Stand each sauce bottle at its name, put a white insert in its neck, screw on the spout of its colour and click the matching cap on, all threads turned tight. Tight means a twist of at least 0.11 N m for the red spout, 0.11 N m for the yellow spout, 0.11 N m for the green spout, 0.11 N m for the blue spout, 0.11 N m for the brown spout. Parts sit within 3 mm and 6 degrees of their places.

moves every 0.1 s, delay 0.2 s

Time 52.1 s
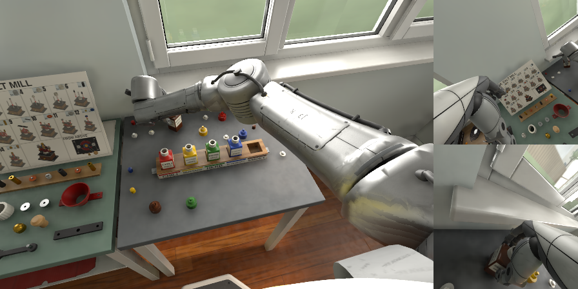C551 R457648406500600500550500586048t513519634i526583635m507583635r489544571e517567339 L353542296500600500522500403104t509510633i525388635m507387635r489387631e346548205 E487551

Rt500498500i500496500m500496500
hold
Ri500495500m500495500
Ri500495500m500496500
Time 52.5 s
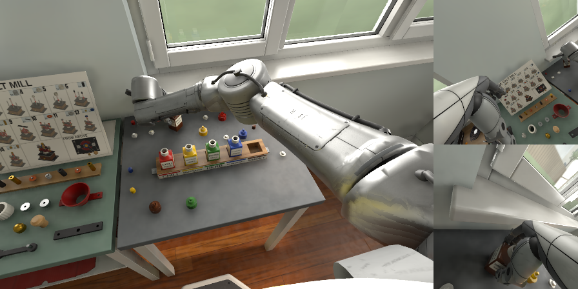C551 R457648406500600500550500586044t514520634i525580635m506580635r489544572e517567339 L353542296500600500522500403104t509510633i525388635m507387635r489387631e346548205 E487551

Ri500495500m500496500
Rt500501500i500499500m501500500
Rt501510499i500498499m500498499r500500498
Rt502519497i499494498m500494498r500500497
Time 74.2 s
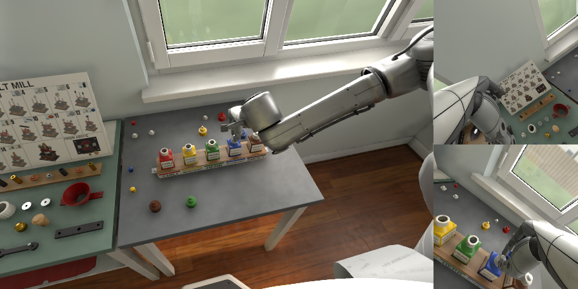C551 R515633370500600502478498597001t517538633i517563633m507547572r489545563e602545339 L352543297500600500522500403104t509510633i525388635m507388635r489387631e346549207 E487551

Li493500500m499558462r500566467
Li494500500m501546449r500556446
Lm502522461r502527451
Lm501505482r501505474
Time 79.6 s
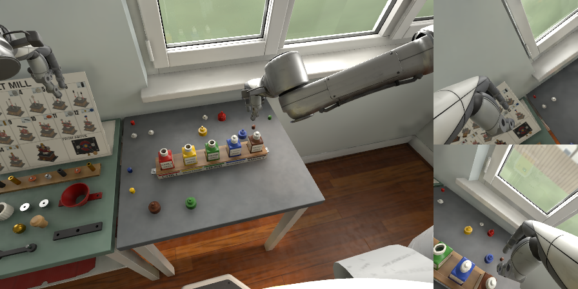C551 R527615377501600500478500597012t515530634i517571635m507547580r489544571e612528328 L402585368500600499522499403012t515469634i516430635m507453580r489456571e359566275 E487551

L525532536
L523536534
L519542529
R500499499 L514548522
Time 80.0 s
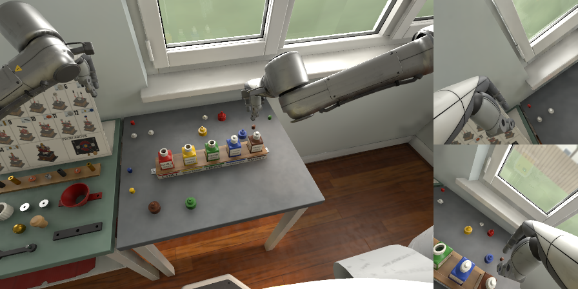C551 R527615377500600500478500597012t515530634i517571635m507547580r489544571e611528328 L412598384500600499522499402012t515469634i516430635m507453580r489456571e371574287 E487551

L508552514e516525504
L503553506e511525497
L499552501e508525493
L497550498
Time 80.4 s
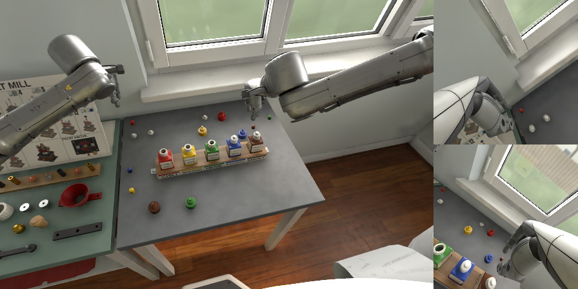C551 R527615377500600500478500597012t515530634i517571635m507547580r489544571e611528328 L417618391499600499522499402012t515469634i516430635m507453580r489456571e378583290 E487551

L497548498
L499546498
L499543498
L499539498
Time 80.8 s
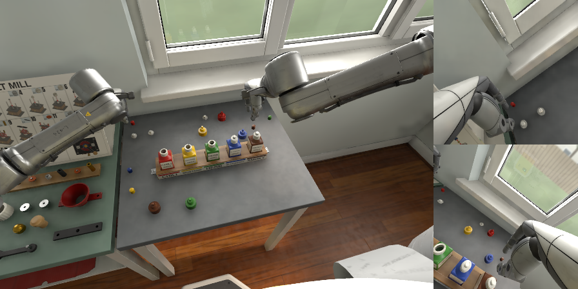C551 R527615377500600500478500597012t515530634i517571635m507547580r489544571e611528328 L417638391500600500522500403012t515469634i516430635m507453580r489456571e381593287 E487551

L499527499
L500513499
hold
hold
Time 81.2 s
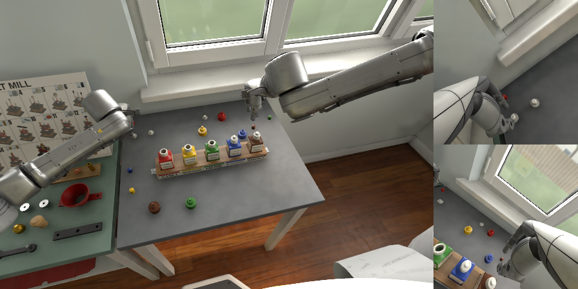C551 R527615377500600500478500597012t515530634i517571635m507547580r489544571e611528328 L417650391500600500522500403012t515469634i516430635m507453580r489456571e384598285 E487551

hold
hold
L499499499
R499499499 L498499498
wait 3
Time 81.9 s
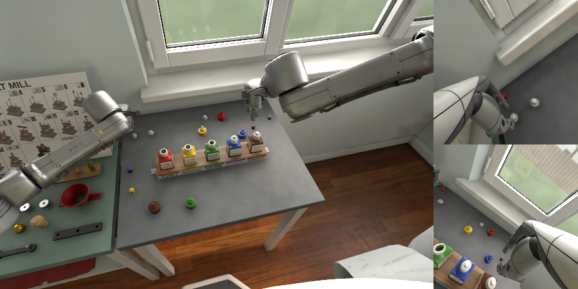C551 R527615377500600500478500597012t515530634i517571635m507547580r489544571e611529328 L417650391500600500522500403012t515469634i516430635m507453580r489456571e384598285 E487551

L499506500
L498514502
L498517502e506504503
L499513501t501497500i500501500
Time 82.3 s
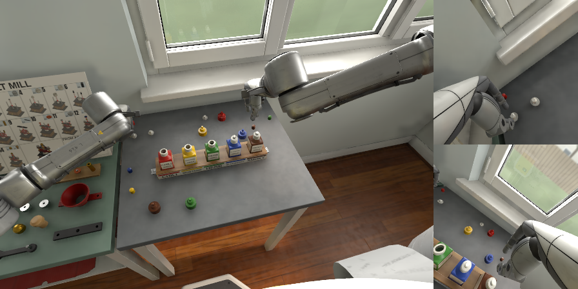C551 R527615377500600500478500597012t515530634i517571635m507547580r489544571e611529328 L416652391500600500522500403012t515469634i516430635m507453580r489456571e385599285 E487551

L500508499i500502499
L500505498t501493499i501506499m500500497r500500498
Lt500499500i500502500m499500500r501500500
L500500499t500497499i500502500m500500499r500500499
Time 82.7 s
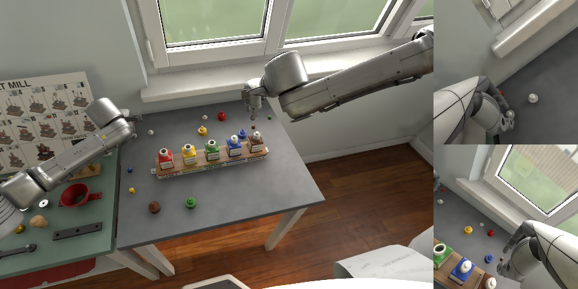C551 R527615377500600500478500597012t515530634i517571635m507547580r489544571e611528328 L416657392500600500522500403007t516466634i517433635m507453580r489456571e386600285 E487551

Lt500496499i500502499m500500497r500500498
Lt500495499i500503499r500500497
Lt500496499m500500497r500500497
Li500502500m500500497r500500497
Lm500500497r500500497
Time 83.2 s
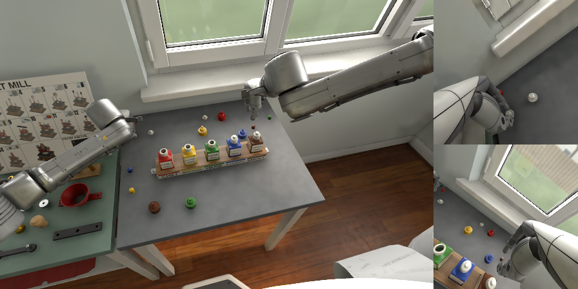C551 R527615377500600500478500597012t515530634i517571635m507547580r489544571e611528328 L416657392500600500522500403002t517462633i517436634m507453576r489456568e386600285 E487551

Lm500500497r500499498
Lt500498500m500500497r500499498
L500498499i500502500r500499499
L501487498t500497499
